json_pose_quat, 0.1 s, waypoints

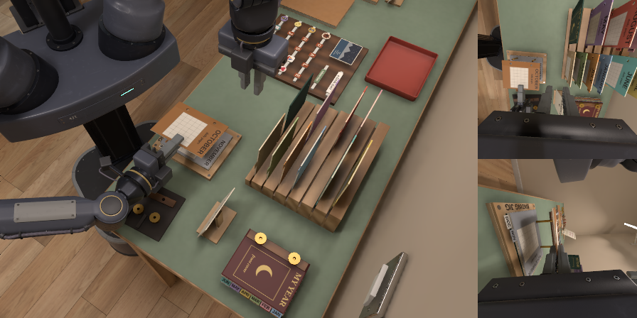R 350 98 895, -40 90 -14, -6 13 99, 2. L 441 240 1090, 0 0 -100, 91 40 0, 18. Base. Camera 827 -42 1654, -41 26 -87, 56 83 -1
{"right": {"position": [0.350, 0.098, 0.895], "rotation": [0.136, 0.158, -0.739, -0.640], "gripper": 0.002}, "left": {"position": [0.441, 0.240, 1.090], "rotation": [0.001, 0.546, 0.838, 0.002], "gripper": 0.018}, "base": [0.000, 0.000, 0.000]}

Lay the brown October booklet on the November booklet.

{"right": {"position": [0.346, 0.112, 0.889], "rotation": [0.131, 0.162, -0.737, -0.643], "gripper": 0.000}, "left": {"position": [0.473, 0.263, 1.023], "rotation": [0.000, 0.545, 0.838, 0.002]}}
